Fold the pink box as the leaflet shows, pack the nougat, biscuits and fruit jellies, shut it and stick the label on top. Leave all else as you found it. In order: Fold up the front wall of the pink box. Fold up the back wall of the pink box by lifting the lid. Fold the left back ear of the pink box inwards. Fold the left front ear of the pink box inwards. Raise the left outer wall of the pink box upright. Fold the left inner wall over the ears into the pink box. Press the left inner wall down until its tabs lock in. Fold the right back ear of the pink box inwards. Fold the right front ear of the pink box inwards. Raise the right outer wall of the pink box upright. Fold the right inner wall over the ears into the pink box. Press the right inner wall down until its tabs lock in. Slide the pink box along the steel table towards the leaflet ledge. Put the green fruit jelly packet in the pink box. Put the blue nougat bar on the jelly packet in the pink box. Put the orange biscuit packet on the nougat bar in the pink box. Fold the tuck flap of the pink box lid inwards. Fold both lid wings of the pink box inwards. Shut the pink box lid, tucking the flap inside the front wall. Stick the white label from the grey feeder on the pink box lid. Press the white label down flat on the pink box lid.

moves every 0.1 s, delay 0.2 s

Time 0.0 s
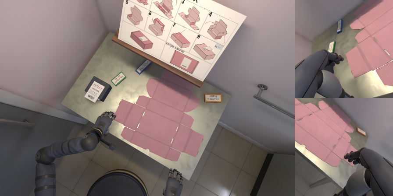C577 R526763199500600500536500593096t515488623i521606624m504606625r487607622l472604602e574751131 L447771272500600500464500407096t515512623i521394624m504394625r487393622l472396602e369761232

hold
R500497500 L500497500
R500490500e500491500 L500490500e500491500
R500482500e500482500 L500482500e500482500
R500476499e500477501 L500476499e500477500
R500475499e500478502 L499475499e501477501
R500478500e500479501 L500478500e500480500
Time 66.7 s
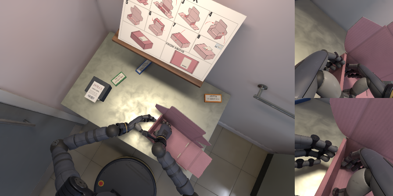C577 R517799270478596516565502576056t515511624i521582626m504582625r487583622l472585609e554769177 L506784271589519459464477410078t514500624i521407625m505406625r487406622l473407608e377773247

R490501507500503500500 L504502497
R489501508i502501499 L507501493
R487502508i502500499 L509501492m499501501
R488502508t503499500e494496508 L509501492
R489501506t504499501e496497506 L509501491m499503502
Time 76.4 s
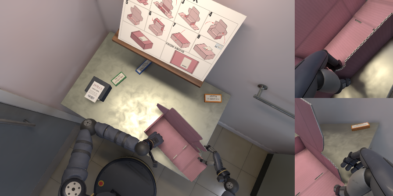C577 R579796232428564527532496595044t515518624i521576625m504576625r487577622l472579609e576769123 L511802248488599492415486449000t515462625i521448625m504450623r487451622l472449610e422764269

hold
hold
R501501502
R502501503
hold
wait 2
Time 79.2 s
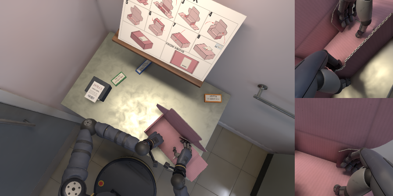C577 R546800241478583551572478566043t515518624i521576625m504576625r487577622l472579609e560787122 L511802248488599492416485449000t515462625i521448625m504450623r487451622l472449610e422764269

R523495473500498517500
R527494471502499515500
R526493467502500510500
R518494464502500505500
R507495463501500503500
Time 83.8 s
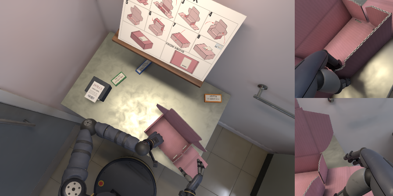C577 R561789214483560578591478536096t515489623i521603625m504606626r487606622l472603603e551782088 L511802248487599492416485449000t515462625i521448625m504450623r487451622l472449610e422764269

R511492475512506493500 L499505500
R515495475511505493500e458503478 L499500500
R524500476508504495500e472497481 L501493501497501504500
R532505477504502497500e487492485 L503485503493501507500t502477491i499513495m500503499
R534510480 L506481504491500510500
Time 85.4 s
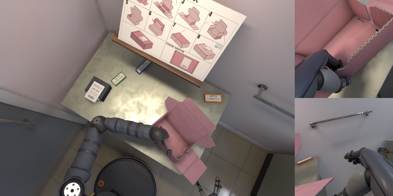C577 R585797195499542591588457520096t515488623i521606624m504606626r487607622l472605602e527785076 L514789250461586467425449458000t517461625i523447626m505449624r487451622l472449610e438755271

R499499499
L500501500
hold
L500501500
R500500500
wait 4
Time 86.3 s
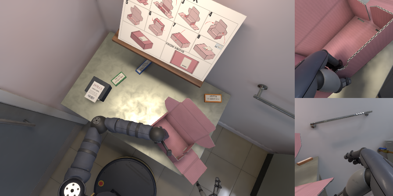C577 R585797194499542591588458520096t515488623i521606624m504606626r487607622l472605602e527785076 L514789250461586467425449458000t517461625i523447626m505449624r487451622l472449610e438755271

R496500497500501500500
R492500494500503500500
R487500497500503500500 L499501500
R484499503500503500500 L499502500501500499500
R484499508 L498506498504500496500
R487500510 L497510497506500493500i496515493
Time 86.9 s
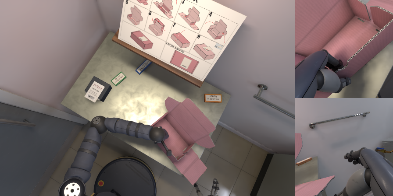C577 R580797193503542591589457516096t515488623i521606624m504606626r487607622l472605602e519787076 L514789250461586468425450457000t517461625i523447626m505449624r487451622l472449610e437755271

R493499507 L496514496509500490500
R497499503 L494518495511500488500t501478490r501502499e477508499
R498498501 L494519494512500488500
R498497500 L495519495511500489500i501514494r501503498
R498492502500500503500 L496518496508500491500
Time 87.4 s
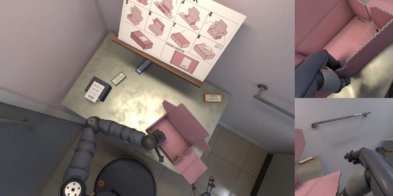C577 R576796196504542591589458516096t515488623i521606624m504606626r487607622l472605602e517789078 L512798248479596484417474450000t515461625i518447625m505449624r487451622l472449610e427760271

R499487504499499506500e530487492 L497516497505500494500
R500483509497496509500t501500500e553477490 L498511499
R502482514495494512500 L498512499i502512495r500501500
R503485519492492513500 Lt503476490i502511496m500501499
R503488521490491513500
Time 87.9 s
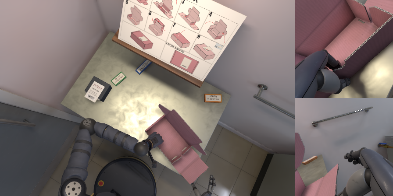C577 R575789200493545589593470522096t514488623i521606624m504606626r487607622l472604602e537780074 L511802248490599494415488448000t515462625i519449624m505450623r488452621l472449610e421763269

R503490521490490513500t502500500 L498512498499501502500r500502499
R503491521491490513500
R502493521492491513500
R502495521492491513500
R501496522492490513500t502501500
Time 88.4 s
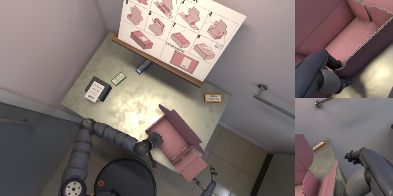C577 R575784211466554577591498541096t514487622i521606624m504606626r487607622l472604602e569757083 L511802248490599494415488449000t516462625i521449625m505449623r487453621l472449610e421763269

R500496522493491513500t503502500 L499512498
R497497522493491514500 L499512498498500503500
R493498522493491515500 L499512498497500505500
R491499523494492516500t502502501 L499512498496500507500
R489501522494493516500t502503501 L498511498496499508500
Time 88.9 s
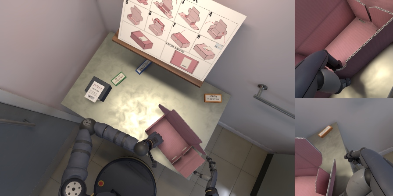C577 R572783221440551561579527555096t516488622i521606624m504606626r487607622l472604602e579753098 L511802248488599492415486448000t516462625i521449625m505449623r487453621l472449610e422763269

R487503522494495515500t502504501 L498511498496499507500
R486504521495496515500e501511527 L498511497497500505500
R488505517496498512500 L497511497
R492505512498500508500t501501500
R495503506499500504500
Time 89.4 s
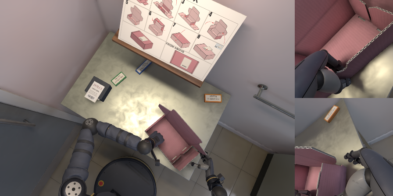C577 R565784232422537550562552559096t516491623i521606624m504606626r487607622l472604602e580759112 L511802248483598489417479448000t516462625i521449625m505449623r487453621l472449610e424762270

R499502502t500501500
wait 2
Rt500502501
hold
R500501502t499502501
R501502502t499501500
hold
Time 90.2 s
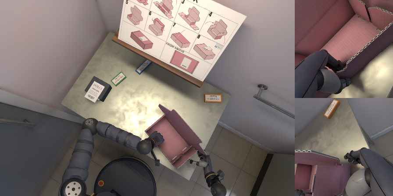C577 R564784233421535550560554558096t516492623i521606624m504606626r487607622l472604602e580760114 L511802248483598489417480448000t516462625i521449625m505449623r487453621l472449610e424762270

hold
hold
hold
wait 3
R499501504500498502500t501501500
R497502507500495504500
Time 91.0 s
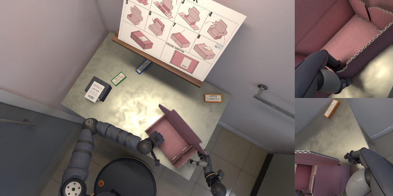C577 R564784233421535550560554558096t515492623i521606624m504606626r487607622l472604602e580761114 L511802248483598489417480448000t516462625i521449625m505449623r487453621l472449610e424762270

R496502511500492506500
R494501512499492507500
R492499510497498504500t501501501
R491498506494504500500
R490499504492509496500
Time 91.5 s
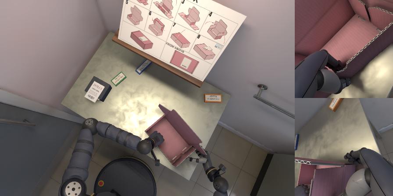C577 R561784237413527541549560563096t515492623i521606624m504606626r487607622l472604602e579763122 L511802248483598489417480448000t516462625i521449625m505449623r487453621l472449610e424762270

R490499503493513493500t501500500r500499500
R490501503496514491500
R490502503498514490500t501499499r500498500
R489504503499512488500
R489506503500510486500m500499500
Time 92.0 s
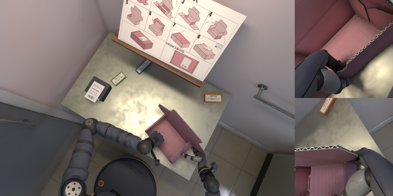C577 R557785239429542556569558544096t516493623i521606624m504607625r487607622l472604602e581760122 L511802248483598489417480448000t516462625i521449625m505449623r487453621l472449610e424762270

R490507503502508485500m500498500r500501500
R491508502503507484500e495511505
R492510500504505484500
R493510500504502484500t497501500m499498500
R495508500503501487500t496501500
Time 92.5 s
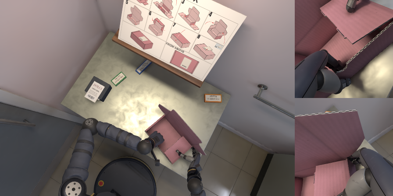C577 R553788240451556567587534535096t519491623i521606624m505607625r487607622l472604602e579765124 L511802248483598489417480448000t516462625i521449625m505449623r487453621l472449610e424763270

R497507500502500491500t495501500
R498505500501500495500
R498504500t495500500
hold
Ri500498501
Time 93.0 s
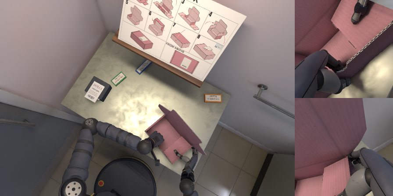C577 R552790240460560570592520534096t517492623i521607624m504606625r487607622l472604602e577768124 L511802248483598489417480448000t516462625i521449625m505449623r487453621l472449610e424763270

Rt496500500
Ri500497501
Rt496500500i500496501m500499501
Rt496500500i500496501
Ri500497501 Lt501480492i499508496r501501500
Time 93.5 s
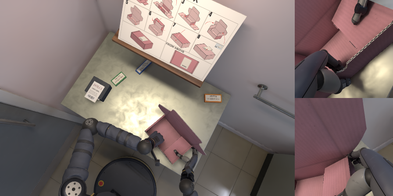C577 R552790240461560570592520534096t516492623i521607624m504606625r487607622l472604602e577769124 L511802248483598489417480448000t516462625i521449625m505449623r487453621l472449610e424763270

Ri500497501 L497510497t500492498i500503499r500501500
Rm500499500 L497508497500501501500t500501500i500499500m500499500r500499500l500499500
Rt496501500i500495501 L497504497501501499500t500502500i500498500m500498500r500498500l500498500
L497500497501500498500t500503499i500496500m500496500r500496500l500496500
Ri499495502 L497497497502500497500t500504499i500495500m500495500r500495500l500495500
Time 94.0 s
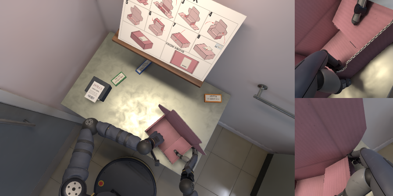C577 R552790240460560570592521534096t515492623i521604624m504606626r487607622l472604602e577769124 L511802248484598490417481448001t516464625i521448625m505448623r487452621l472448610e424763270

Rt497501500i499494502m500501500 L498493498503500496500t500510499i500485500m500487501r500487500l500486500
L498486499503499496500t500517500i500479500m500484501r500477500l500481500
L498478500502498496500t500521500i500475501m500475502r500474501l500475500
Ri500495501 L500468500500497496500t499516500m499482501l500483500
Rt498503500 L502461499499496496500i500492500m499488501r500488500l501489499e507485507
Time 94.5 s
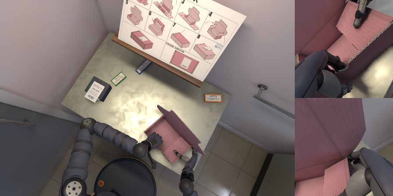C577 R552790240460560569592521534096t515490623i521600626m504606626r487607622l472604602e577769124 L510796247492599494416490446037t516480624i521426625m505430624r487429622l472427610e421762270

L512462500497495495500i500498500l501495499
L523469501496494494500t500501500
Ri499497501 L533482500495493493500
Ri499496501 L540493498494493492500
L543502497493493492500
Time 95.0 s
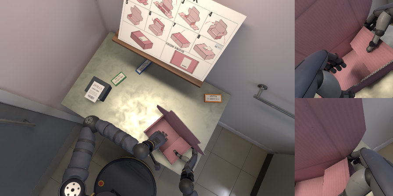C577 R552790240460560569592521535096t515491623i521599626m504606626r487607622l472604602e576769124 L520779247503599488422495438056t515489624i521418625m504418625r487417622l473416609e430757272

L541507496493493492500
L531511496495495493500
L519514497498497495500
R501501499 L509517498499498498500
R503500497499500502500 L503519499
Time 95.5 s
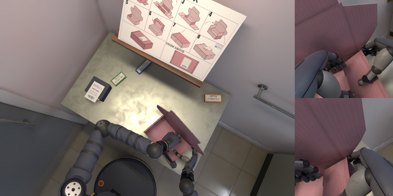C577 R552790240460560569592521534096t516490623i521598626m504606626r487607622l472604602e576769124 L539783244517596479428498431056t515489624i521418625m504418625r487417622l473415609e442763266

R508498494497501507500i499498500 L500516499e495505499
R513495492495502510500 L500512499
R512494493495502510500t499500501i500505499 L500506500
R509495495496501507500t502497501i501509499 L500504500
R505498497498500504500t502496500i501508498
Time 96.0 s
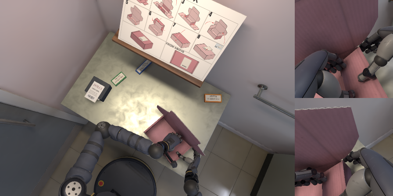C577 R556789237454559567589534531094t513492623i520597626m504606626r487607622l472604602e579764121 L540790244518596479428498430056t515489624i521418625m504418625r487417622l473415609e440766265

Ri501505499
hold
hold
hold
Li500499500
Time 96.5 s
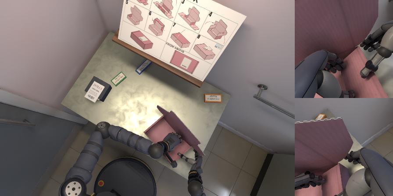C577 R557788236452558566588538530096t515488623i521606624m504606626r487607622l472604602e580763120 L540790244518596479429498430056t515489624i521418625m504418625r487417622l473415609e440766265

R500499500
hold
R500500500
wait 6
R498499497504501500500t500510501i500491501m500492499r500491500l500494503
R496498493508502501500m500488499r500488500l501491505
R494498488513502501500t500509501i500492501m500489500r500489500
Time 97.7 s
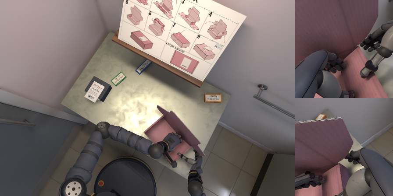C577 R557788236452558566588537530096t515488623i521606624m504606626r487607622l472604602e579764119 L540790244518596479429498430056t515489624i521418625m504418625r487417622l473415609e440766265

R492497486517502501500t500504500i500496500r500495500
R490497485519503502500t500507501i500496501m500499501e486510467 L500501499i500499500
R489497485519503502500t500501500i500498500m500499500 L500503498
R488498487517501502500 L502509495
R488499490515500502500 L505516490500499500500
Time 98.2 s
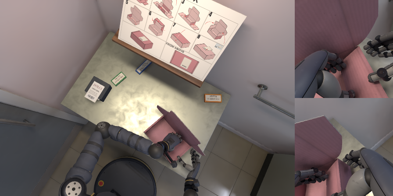C577 R553785230455535582589530536078t515502624i521594626m504594626r487595622l473595607e572769103 L540790244518596479429498430056t515489624i521417625m504418625r487417622l473415609e440766265

R488501496511498502500 L509519485
R489502501506497501500 L513519483i500501500
R493501504503497500500 L514514484i500501500
R494501505m500499500 L512508485i500501500
R492500507 L511505484
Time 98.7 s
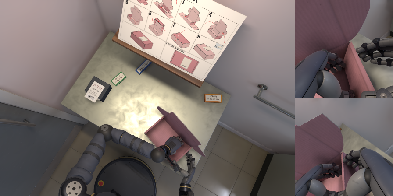C577 R547785227453517586587524543080t515500624i521595625m504595625r487595622l473595607e565775097 L544798238518596479429498429056t514489624i520417625m504418625r487417622l473415609e445771260

R491500510i500497500 L512506482t506499501
R491501511i500495501m500495502 L513506482t509500501i506502501
R489501511i500493501 L512507482t511501501i508503501
Ri500492502m501492503 Lt513502501i509504501
Ri500490502m501490503 L507507487t515503501i510505501
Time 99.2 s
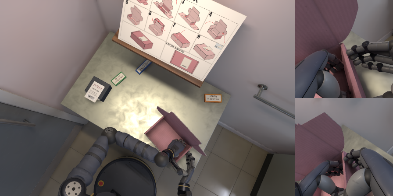C577 R547785228456518588589522540084t515500624i521599624m504599623r487595622l473595607e563778099 L547798235518597482432499427055t507486623i514415624m503417625r487417622l473415609e450771257

R490501510501494503500i500489502m501489504 Lt514503501i509506501
Rm500489503 Lt512503501i508506501
Ri500490501m500489503 Lt512503501i506506501
R490503508i500490501m500488503 Lt512503501i507507501
R490506507i499489501
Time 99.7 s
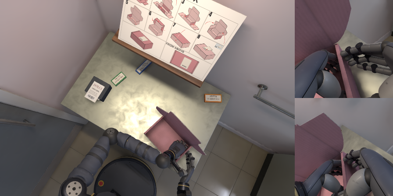C577 R547785228457518588589523539082t515500624i521597625m504597624r487595622l473595607e563778099 L548799234518597481431499427056t513488624i519416625m504417625r487417622l473415609e450772257

R489509507m499488503 L504503490i507507500
R490513506 L504503490t505497500i503503500m500501500
R490516505 L503503491t502490499i501505500m500503500
R491515504 L502503492t502484497i501508499m500505499
R493515504m497488501 L502503494t503486498
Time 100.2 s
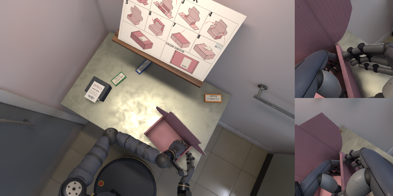C577 R548787228456517588589521540079t516500624i522593625m506595626r487595622l473595607e561779098 L548799234518597481431499428056t514487625i520415625m504418625r487417622l473415609e450772257

R494514503t494501500 L501501496t503494500m500501500
R494514502i498495501m497489500 L500501497t502503501i503507500m500498500e499497502
R495514501m497490500e504497501 L500500498t502506501i503505500
R495514501t485504501i498497501 L500500498t501507500m500498500
R496514501t481505501i499498500m498492500 L500500498t501507500i502503500
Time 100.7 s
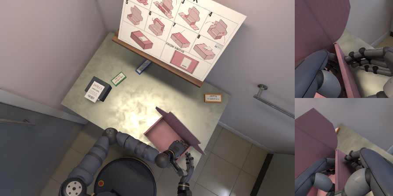C577 R548790227454516588588523542079t527497624i521590626m504592626r487595622l473595607e560779097 L548800234518596480430498428043t514477624i518417625m504421625r487417622l473415609e449771258

R496513501t479506501i499499500m498494500 L499500499m500499500
R497513501t476507500i500500499 Lt501504501
R497513501t474507500i500501500m499496500 Li502503501
Rt472508500i501502500 L501499500t500502500m500499500
Rt470508500i501503500m500498500
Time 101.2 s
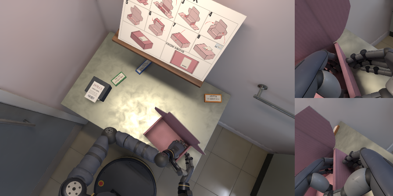C577 R547792227453515587587525543078t531497624i520589626m502590626r487595622l473595607e561779097 L547800234518596480430498429052t515485624i519416625m504419625r487417622l473415609e448771258

Rt468509499i501503499 Lt500501500i502502500
Rt467506498i501506499m501502500r500503500l499502499 Lt500503500
R499509501t466505498i500506499m501503500
R500506500500500497500t466505498i500503500m501503501r500502500
R501501499499501496500t469503498m501504500 Li503502500
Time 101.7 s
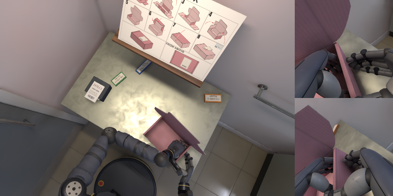C577 R547792227452515586586526543080t530498624i521595625m503591625r487596622l472596606e562778097 L547800234518596480430498429055t515488624i519416625m504418625r487417622l473415609e448771258

R501496498499502496500t468504497m501503500 L500499500i503502500
R501491497499502497500t469503496m501502500 L497499503i502503500
R502488496499503497500t473502496m501501500 L495499506
R503489497499503496500 L495499507i499500500
R502492497500503497500t488499497 L496499505
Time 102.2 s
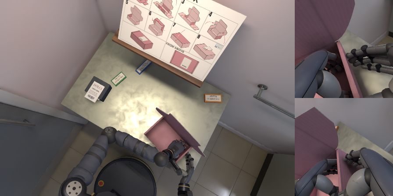C577 R547787226455519587588526540081t507501624i521597625m504597625r487597622l472597606e564776097 L546799235518596479429498429055t515489624i522419625m504418625r487417622l473415609e447771259

R501496498t494498498e501497499
R500499499500500499500t501497500e502496500
R501500500t505497501
Rt509497502
Rt517496503i500503500m500503500r500503500l500502499
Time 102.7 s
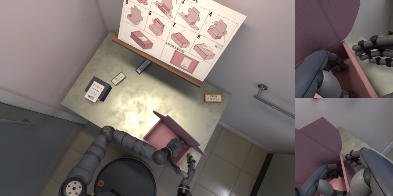C577 R548784225459521589590524536082t494499621i521597625m504597625r487597622l472597606e564775097 L545799236518596479429498429055t515489624i521418625m504418625r487417622l473415609e445771259

R500497500t517496502 Lm500499501
R501494499i500502500
R501492499
R501493499t502500500
R501496500
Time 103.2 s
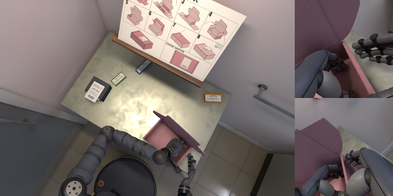C577 R549782225458521588590524537090t514494624i521600625m504600625r487600622l472599605e565774097 L545799236518596479429498429056t515489624i521418625m504417626r487417622l473415609e445771259

hold
R500500500
hold
L500499500
R500503499500498500500 L501495498500498500500
R500507498501495501500 L503489496500496500500
